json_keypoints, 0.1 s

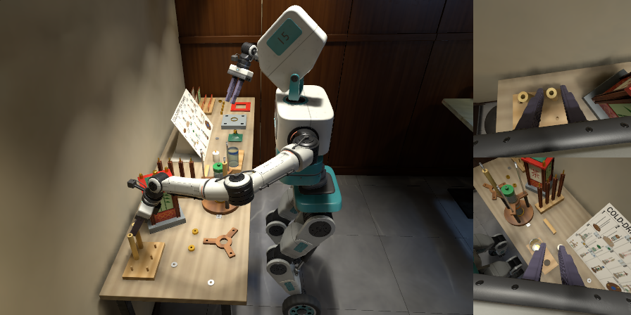R 360 -279 367, 36 35 -87, 71 -71 0, 28. L 686 368 128, 50 1 -87, 1 -100 -1, 38. Base. Camera 214 1249 1060, 7 -83 -56, -100 -6 -3
{"right": {"points": [316.9, -321.2, 470.9, 342.7, -261.9, 367.0, 376.7, -296.2, 367.1]}, "left": {"points": [626.1, 366.6, 231.9, 686.4, 338.7, 127.9, 686.1, 396.5, 128.3]}, "base": [0.0, 0.0, 0.000]}

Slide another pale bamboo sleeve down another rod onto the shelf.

{"left": {"points": [626.2, 366.4, 232.3, 686.4, 353.1, 128.3, 686.2, 381.8, 128.5]}}
